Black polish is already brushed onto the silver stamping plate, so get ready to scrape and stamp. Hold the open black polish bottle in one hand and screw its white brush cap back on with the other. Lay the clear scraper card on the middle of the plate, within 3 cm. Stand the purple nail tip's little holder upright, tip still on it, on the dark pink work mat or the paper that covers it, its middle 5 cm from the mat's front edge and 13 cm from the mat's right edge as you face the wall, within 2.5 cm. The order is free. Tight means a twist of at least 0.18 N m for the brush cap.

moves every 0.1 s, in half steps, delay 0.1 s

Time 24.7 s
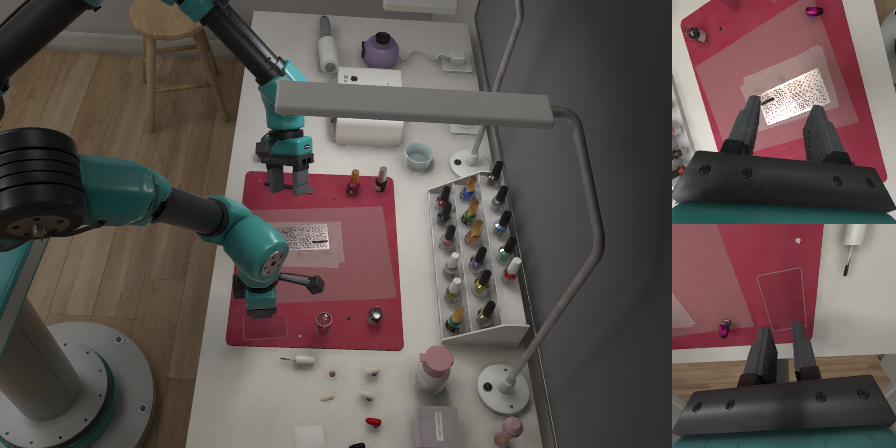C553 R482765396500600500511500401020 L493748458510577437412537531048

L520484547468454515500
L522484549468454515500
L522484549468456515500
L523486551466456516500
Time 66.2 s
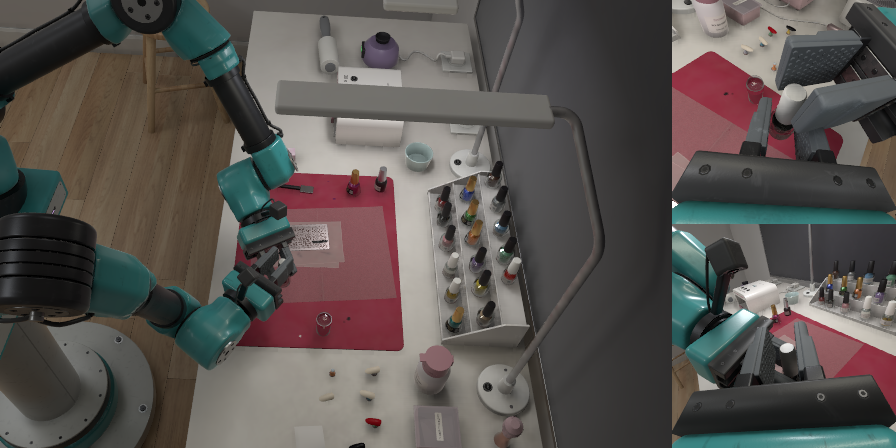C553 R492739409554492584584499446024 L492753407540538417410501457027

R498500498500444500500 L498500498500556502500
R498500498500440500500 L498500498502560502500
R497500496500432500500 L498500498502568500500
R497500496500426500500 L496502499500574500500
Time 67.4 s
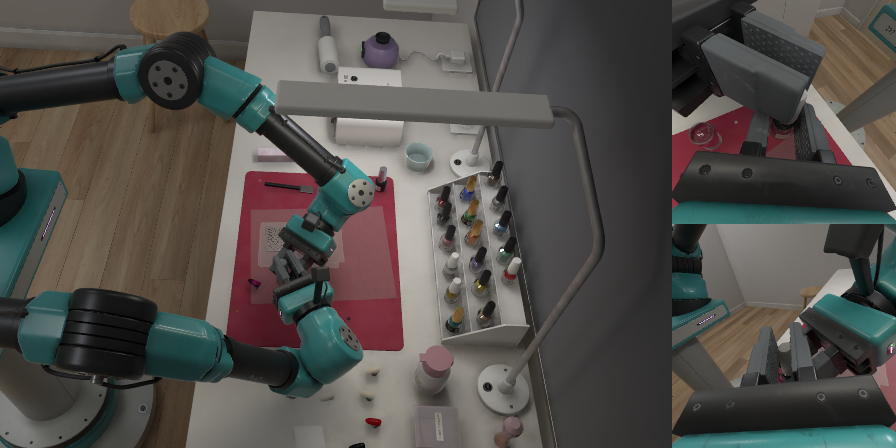C553 R491739408452493587587500548015 L491754407445538426419499559027

R500500500500512500500 L500500500500488500500
R500500502500526500500 L502500500500474500500
R500498502500534500500 L502500500500466500500
R502500502500538500500 L502500500500462500500
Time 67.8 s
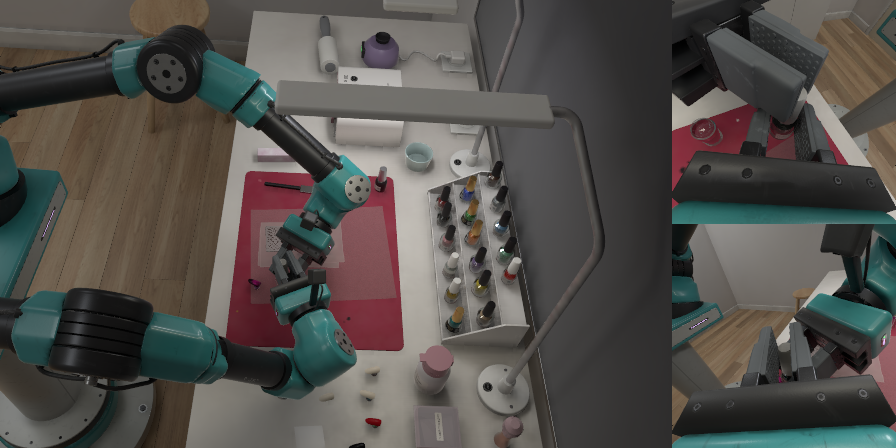C553 R491739409463492593593500537015 L491754407455538419413499549027

R500500500500540498500 L502500500500458500500
R500498502500542498500 L502500500500458500500
R502498502498542500500 L502500500502458500500
R502498502498542500500 L502500500502458502500
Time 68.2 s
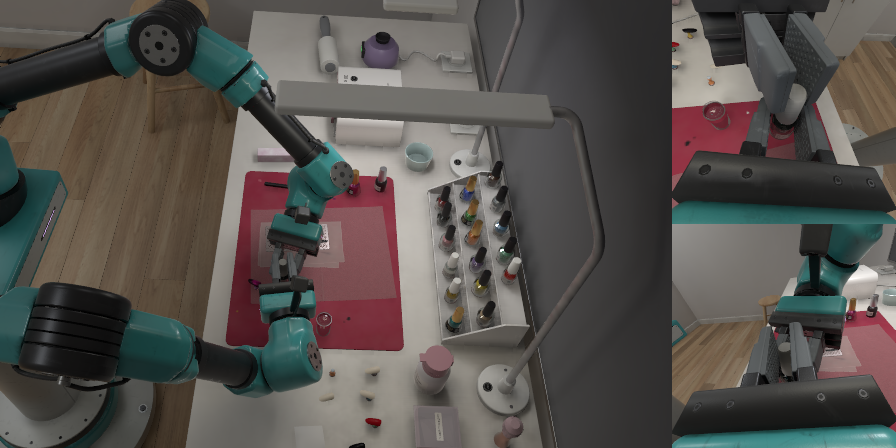C553 R491739409493492599600500507015 L492753407481538410402500520027

R500498502500540500500 L502500500502458500500
R500500502500540500500 L502502500502458500500
R500500502500542500500 L502502500502458500500
R500498502500542500500 L502502502502458500500
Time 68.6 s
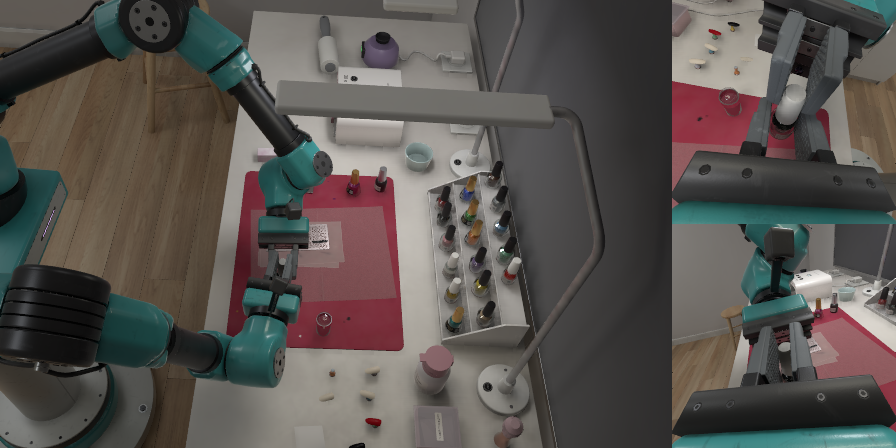C553 R492740408524492597597500476015 L492754406510538408401499489027

R502498502500540500500 L504500501500458500500
R502498502500540500500 L504502501500460500500
R500498502500534500500 L504502499502468500500
R500498502500524500500 L502500502502476500500
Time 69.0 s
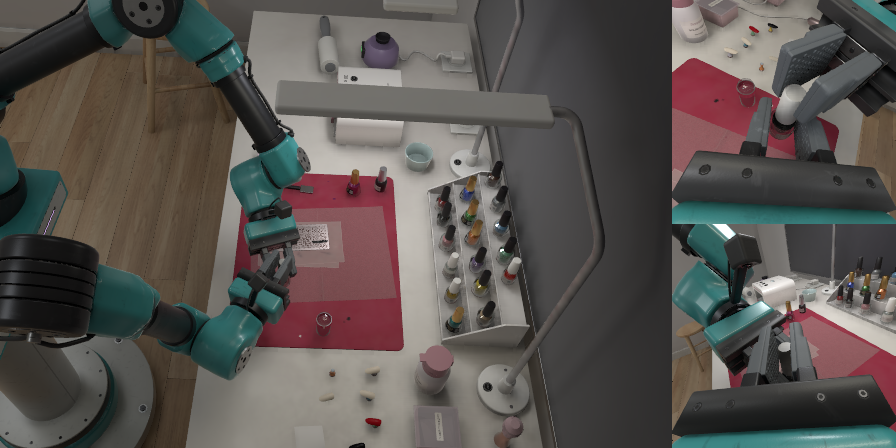C553 R492740408552493585586500448015 L492753407537539416409500460027

R500500502502512500500 L502502500500486500500
hold
R500498500500502500500
hold
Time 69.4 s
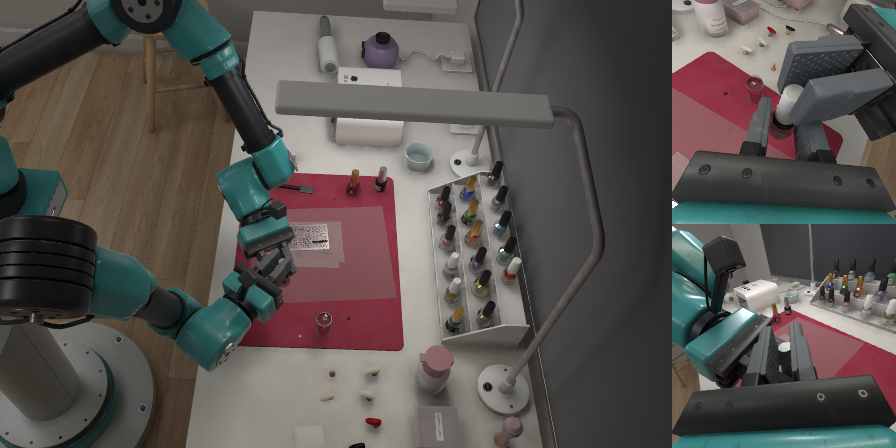C553 R492740408559493581581500441015 L492754407545539419412500452027

hold
hold
hold
L502502500
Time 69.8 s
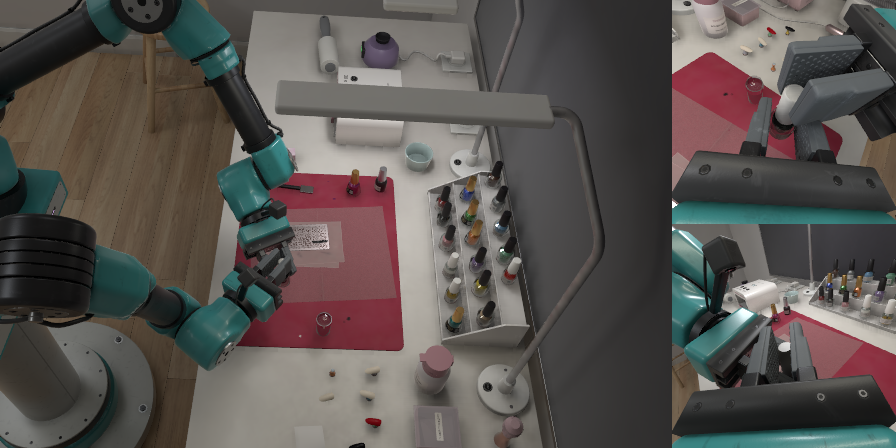C553 R492740408559493580581500441015 L492753407545539419412500452027

R500498502500500500510
R500498500500500500509
R500500500
hold
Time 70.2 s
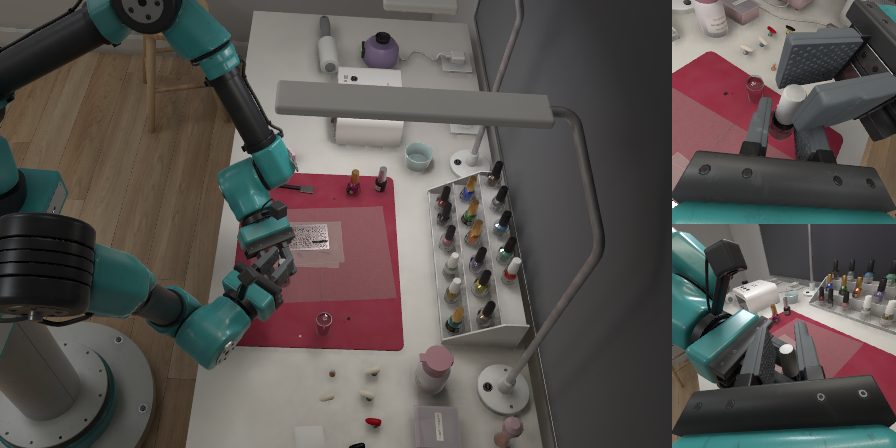C553 R492739408559493580581500441024 L492754407545539419412500452027

R500500500502490500500 L500498498500510500500
R500500500502470500500 L500498498500528500500
R500500500500456500500 L500498498500544500500
R498500500498446500500 L498500498500554500500
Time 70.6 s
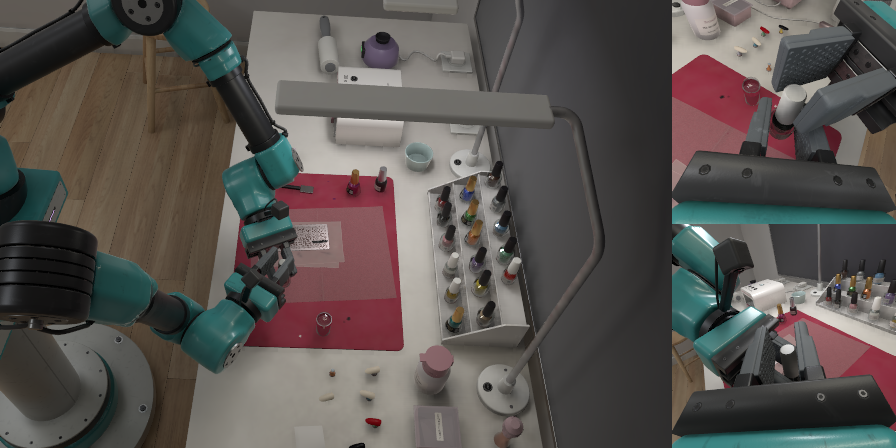C553 R492739409547492588588500453024 L492753407533538414407500464027

R498500498500438500500 L495500497500562500500
R497502496500432500500 L495500497500568502500
R497502496500428498500 L496502499500572502500
R495502497500426500500 L496502501500574500500
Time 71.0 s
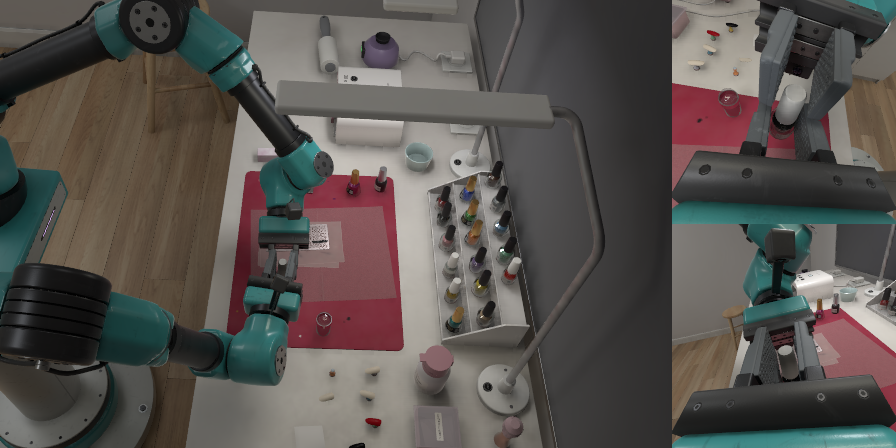C553 R491739409501492600600500498024 L492753406489539408401499512027

R495502497498426500500 L496500501500572500500
R497502496498442500500 L496500501500556502500
R500502498500466500476 L498500500498534502500
R500500498500484500500 L498500498498518500500
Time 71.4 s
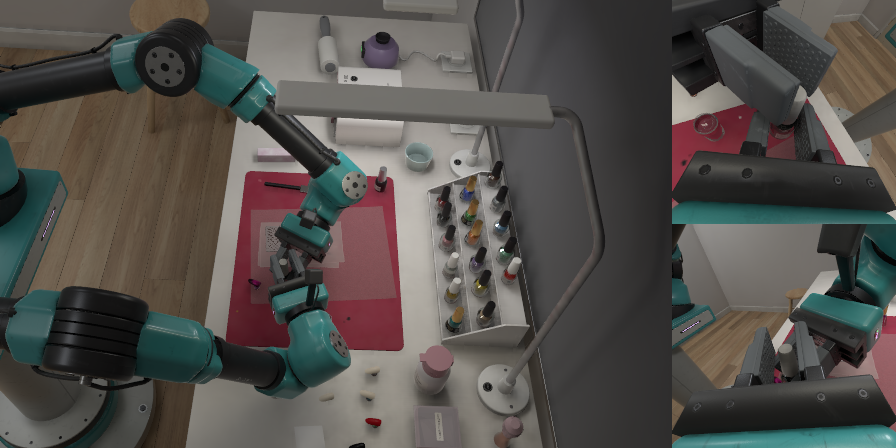C553 R491739409457493590590500544024 L491753407449539423416498554027

hold
hold
hold
R500500502502510500500 L502500498500488500500
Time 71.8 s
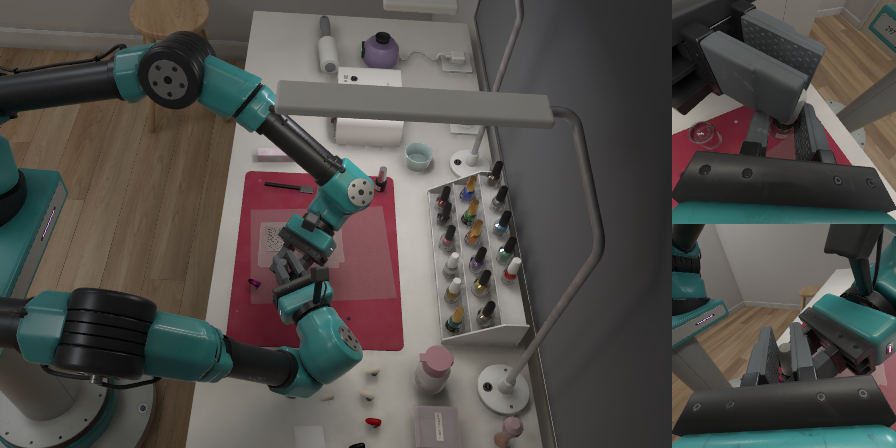C553 R491739408453493588588500548016 L491754407445538425419499559027

R500500502502526500500 L502500498500474500500
R500498502500538500500 L502498498500462500500
R500498502500542500500 L502500498500456500500
R501500504500544500500 L502500500500454500500
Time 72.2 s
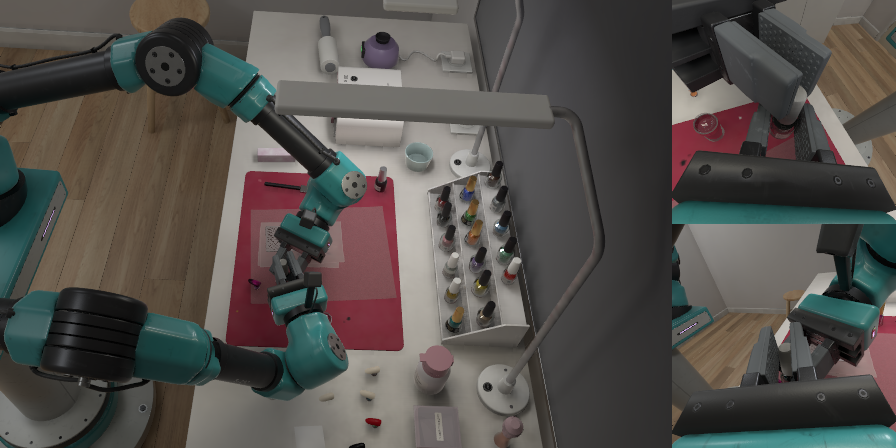C553 R491739408472492596596499528016 L491753407463538415408499540027

R500500502500546500500 L502500500502454500500
R500498502498546500500 L502500500502454500500
R502500502498544500500 L502500500502454500500
R503500504500546500500 L504500501502452498500
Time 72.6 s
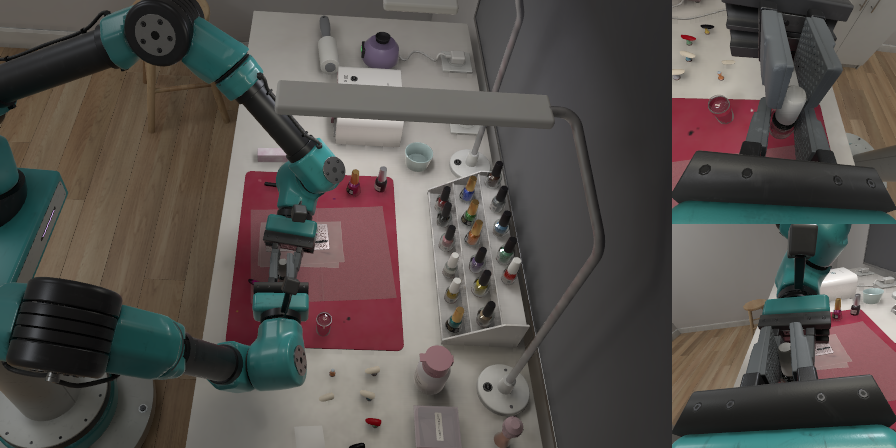C553 R491739409506492600600499494016 L492753406493538408400499507027

R502498502500548500500 L504500499502454498500
R500498502500548502500 L502500500502454498500
R502500502500546502500 L504500499502454498500
R502500502500538502500 L504502501502460498500
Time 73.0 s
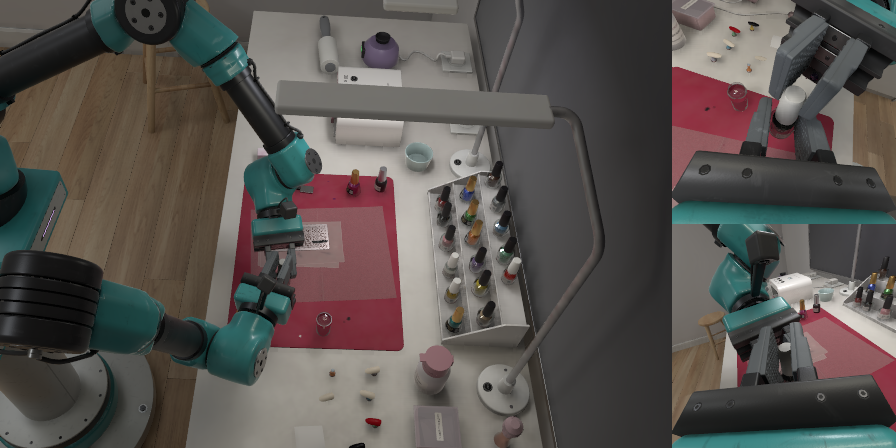C553 R492739408539493592592499461016 L492753407525539411404500473027

R502500502502530502500 L502500502500470498500
R502500502502520500500 L502500502500482500500
L502500500
hold
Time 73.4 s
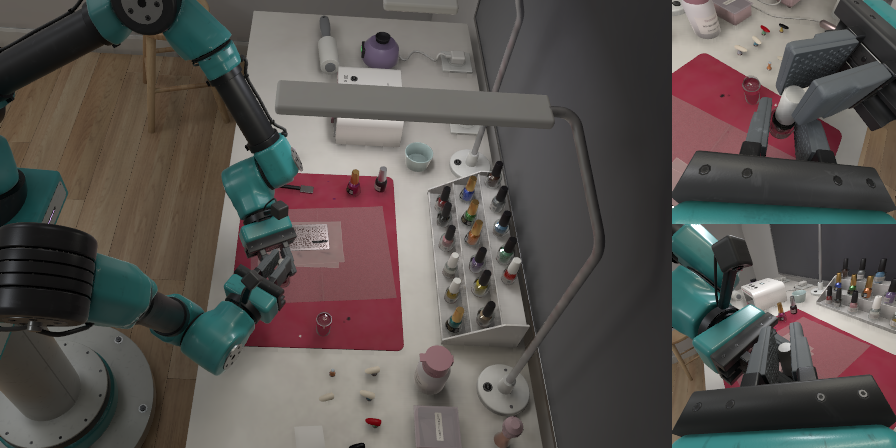C553 R492740408555493583584500445015 L492754407541539418410500456027

hold
hold
hold
hold
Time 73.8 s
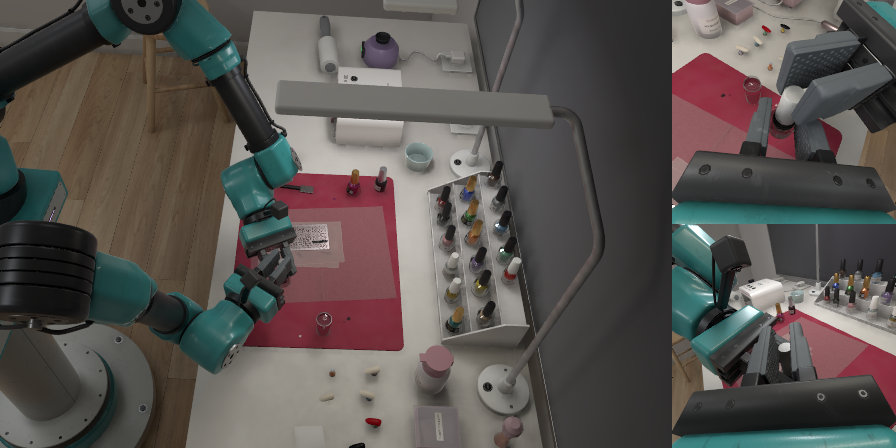C553 R492740408555493583583500445015 L492754407541539417410500456027

hold
hold
R500498502500502500517
hold
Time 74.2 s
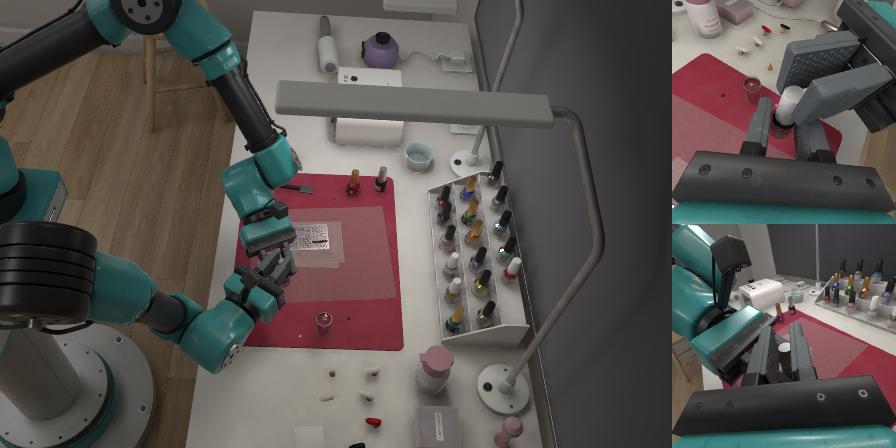C553 R492740408555493583583500445016 L492754407541539417410500456027

L502500500500498500500
hold
R497500494
R486494478
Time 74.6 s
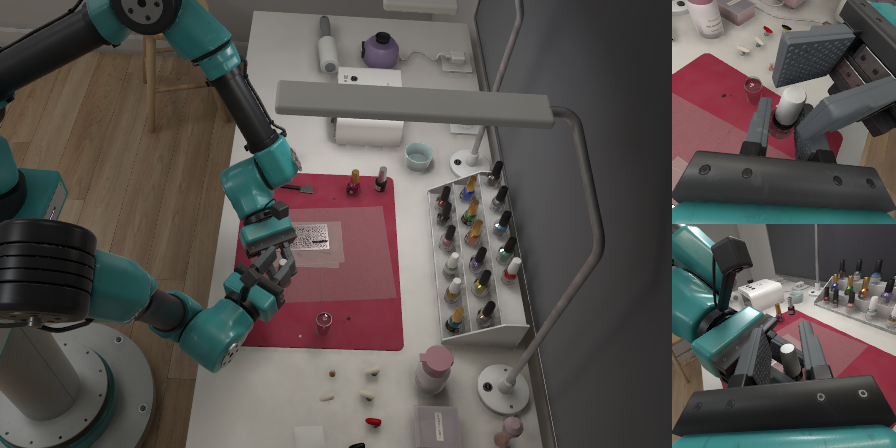C553 R492739409556493583583500444032 L493754407542539418411500455027

R473484456
R461478433
R456476416 L506500499
R457476410 L528500495498498500500
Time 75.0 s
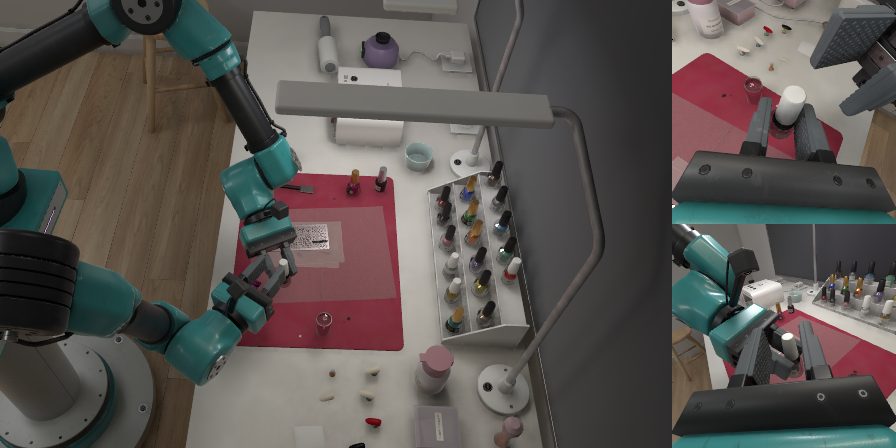C553 R485736397556493583583500444032 L493754407542539418411500455027

R458476404 L553500491498494500500
R460478401 L579502489500490500500
R460480405 L597504486502488500500
R462480407 L605514485500486500500
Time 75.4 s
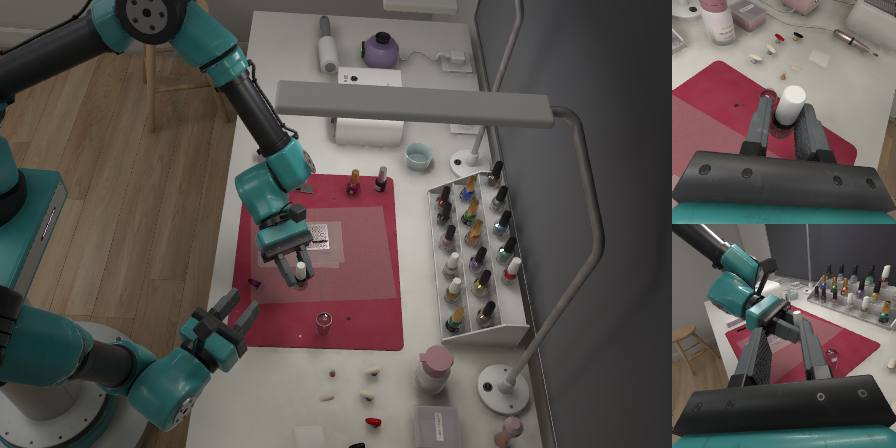C553 R476731377556493583583500444032 L506754405545539420413500451027

R466482414 L605526487500486498500
R474486437 L600544492500488498500
R483492458 L592554493500490500500
R493496481 L574556496500490500500
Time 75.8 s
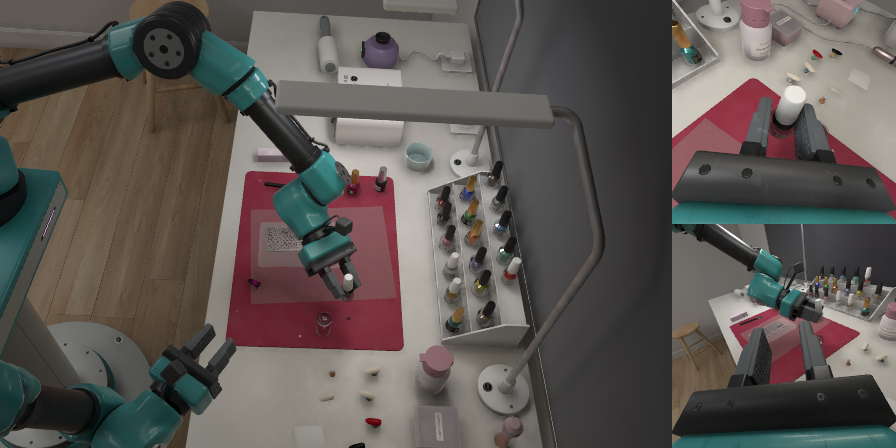C553 R469727360556493583583500444032 L528761402552539424417500444027

L556552495
L531550493502496500500
L515544491
L505532495500498500500
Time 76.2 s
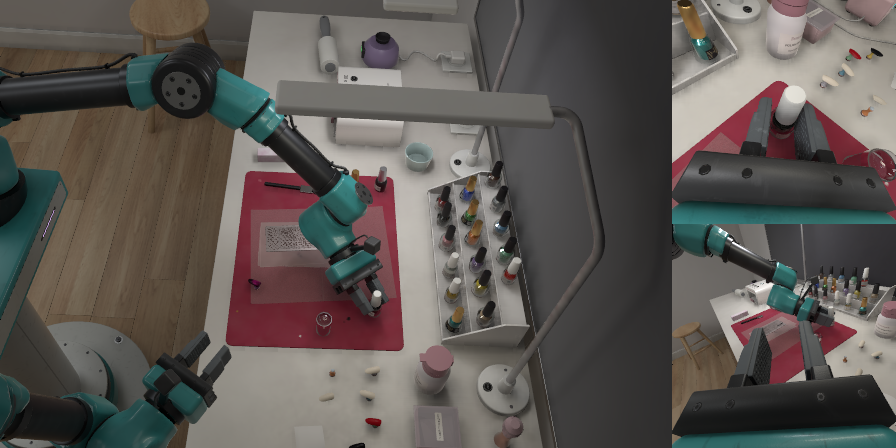C553 R469727359556492583583500444032 L539772401555539426420500441027

L502520500
hold
L500502498
hold
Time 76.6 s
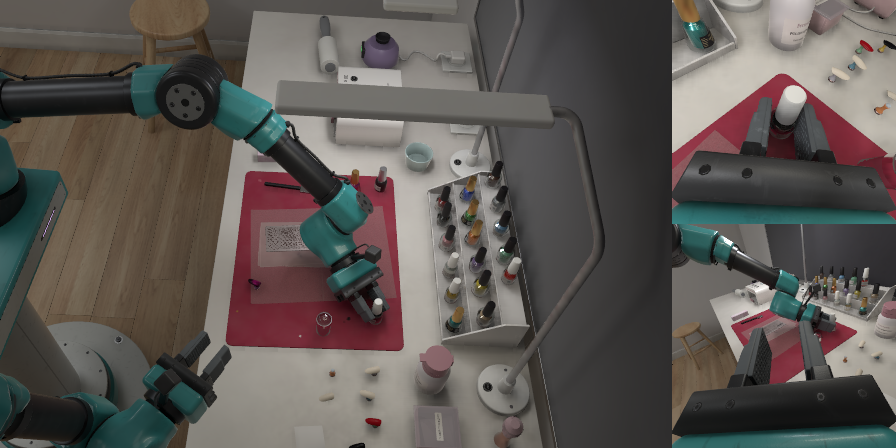C553 R469727359556492583583500444032 L539776401555539426420500440027

hold
hold
hold
hold
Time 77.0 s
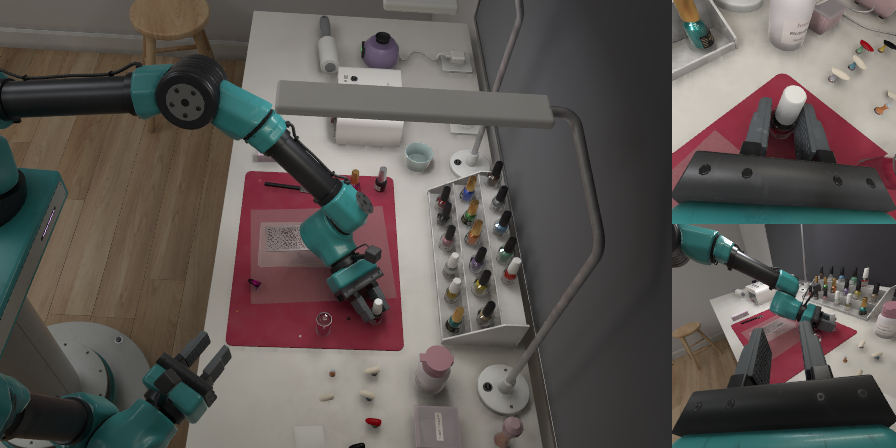C553 R469727359556492583583500444032 L539776401555539426420500440027

hold
hold
hold
hold
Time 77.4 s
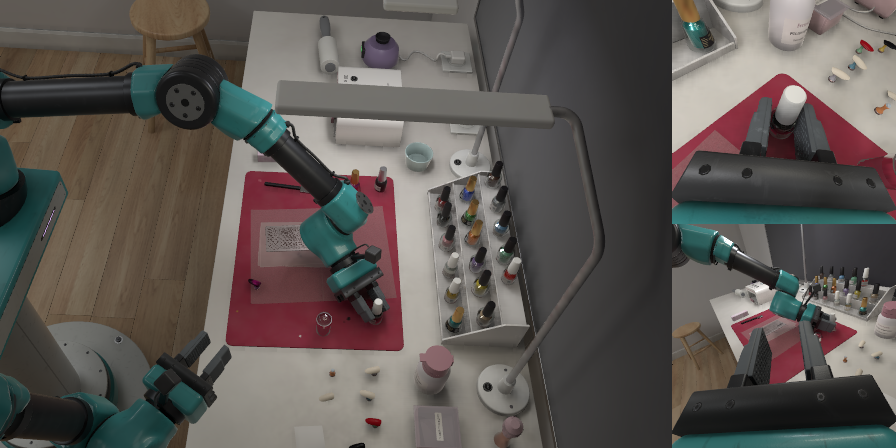C553 R469727359556492583583500444032 L539776401555539426420500440027

hold
L500502500500500500521
hold
hold
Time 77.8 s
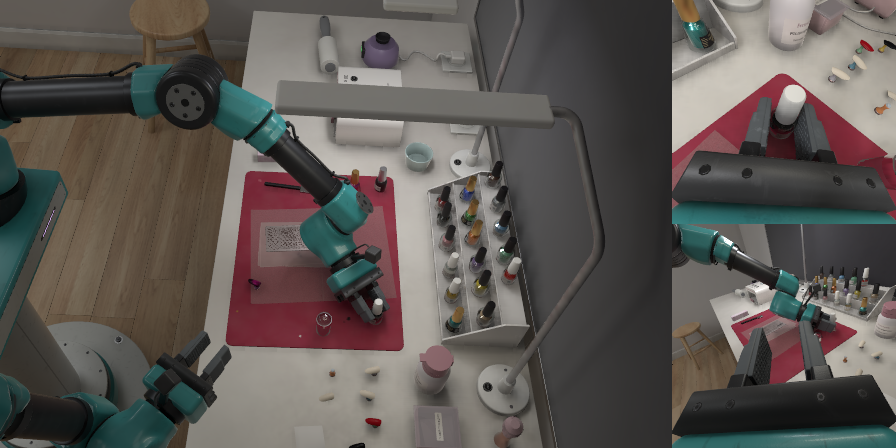C553 R469727359556492583583500444032 L539776401555539426420500440037

hold
L498498502
L488490514
L478478528
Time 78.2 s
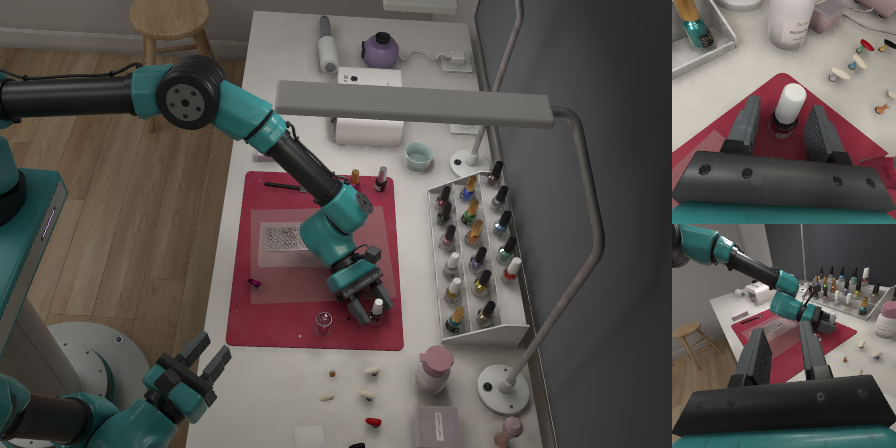C553 R469727359556492583583500444032 L539776401555539426420500440048

L474468537
L472458539
L472440539
L472426537
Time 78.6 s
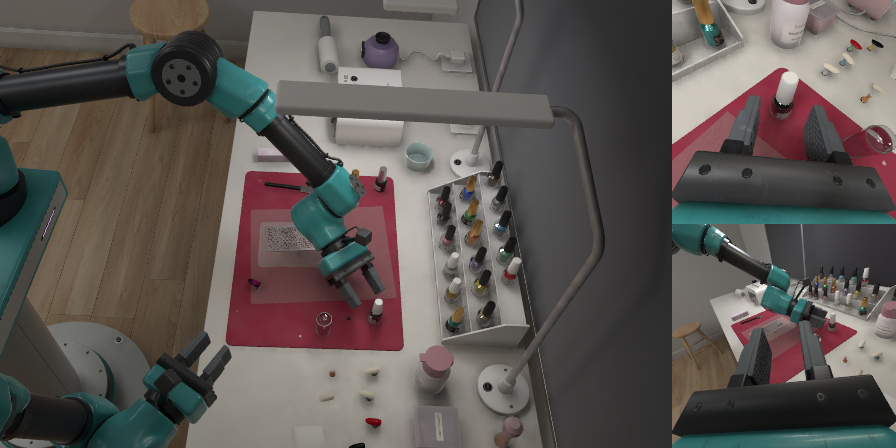C553 R469727359556492583583500444032 L533768409556539427420500440048

L472424537
L475428532
L480444526
L486464516
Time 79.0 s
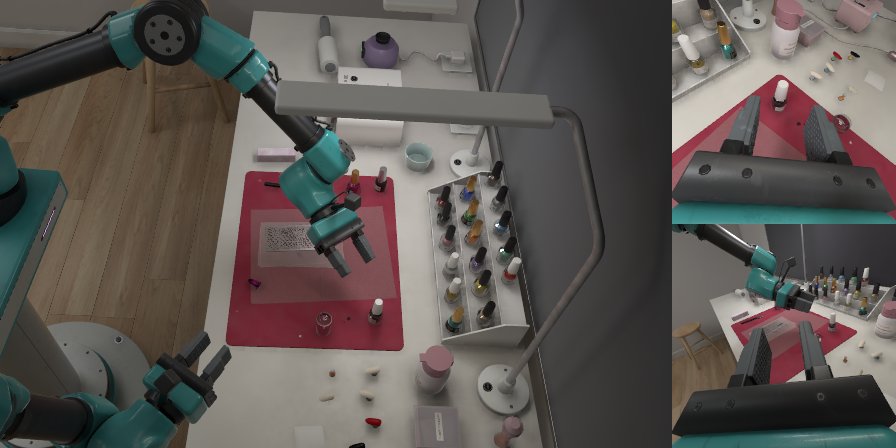C553 R469727359556492583583500444032 L527752417556539427420500440048

hold
L500496502
L500500500
hold
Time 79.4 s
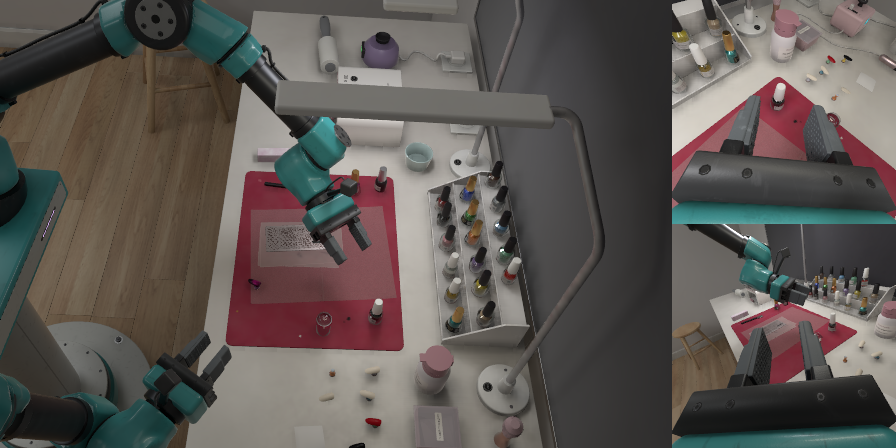C553 R469727359556492583583500444032 L526749418555539426420500440048

hold
hold
hold
hold
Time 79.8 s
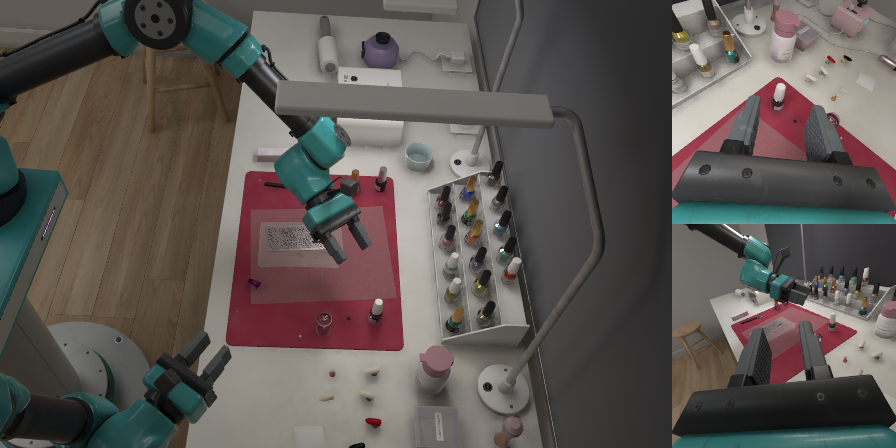C553 R469727359556492583583500444032 L526748418555539426420500440048

hold
hold
hold
hold
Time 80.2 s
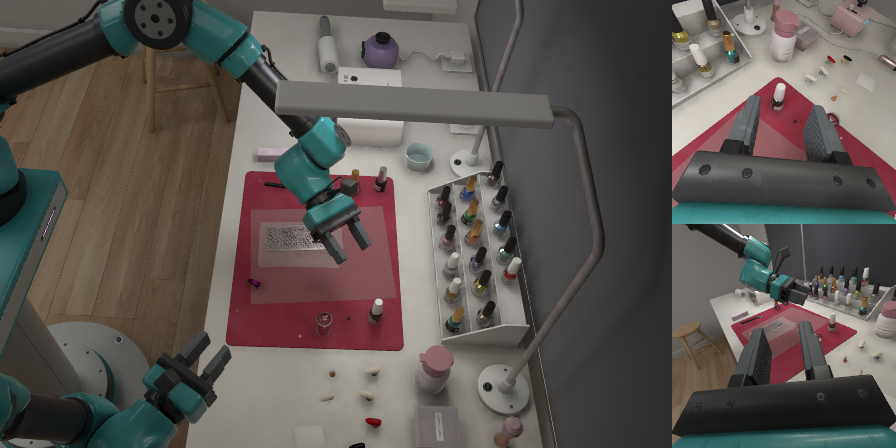C553 R469727359556492583583500444032 L526748418555539426420500440048

hold
hold
hold
hold
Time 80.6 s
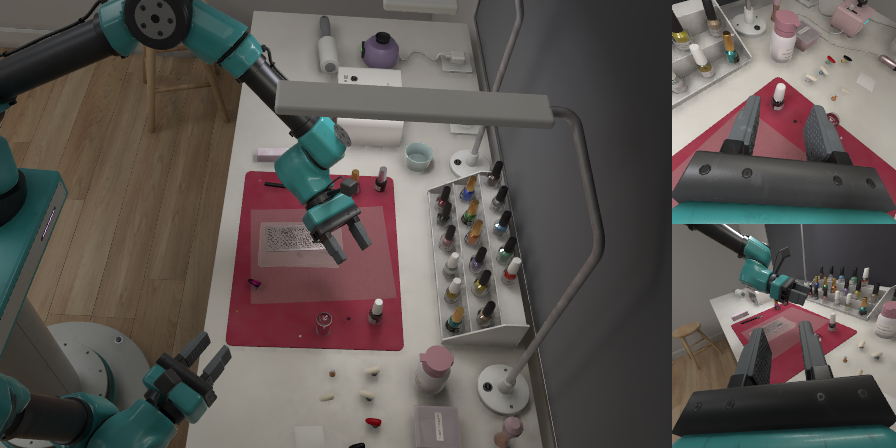C553 R469727359556492583583500444032 L526748418555539426420500440048

hold
hold
hold
hold
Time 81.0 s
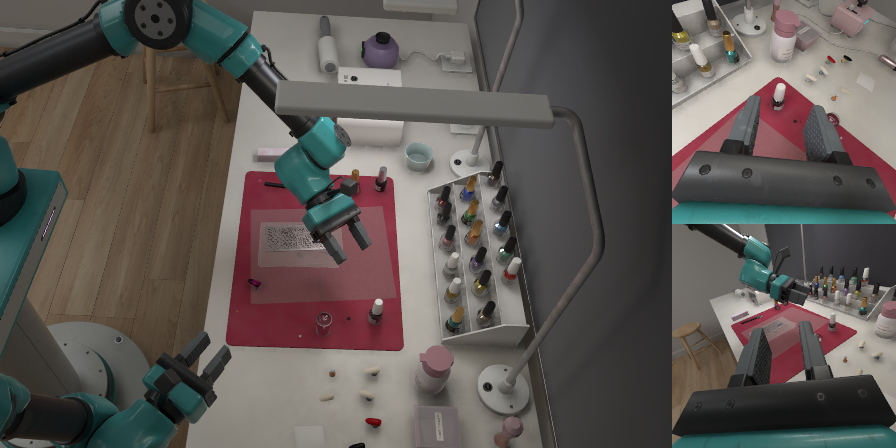C553 R469727359556492583583500444032 L526748418555539426420500440048

hold
hold
hold
hold
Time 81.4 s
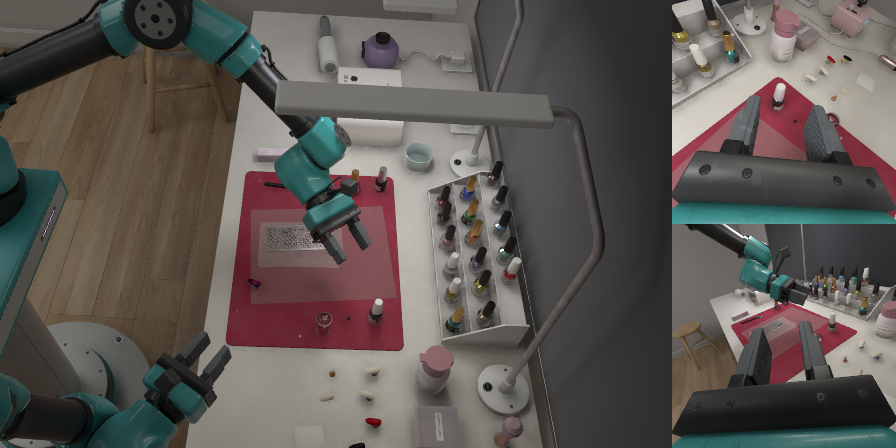C553 R469727359556492583583500444032 L526748418555539426420500440048

done
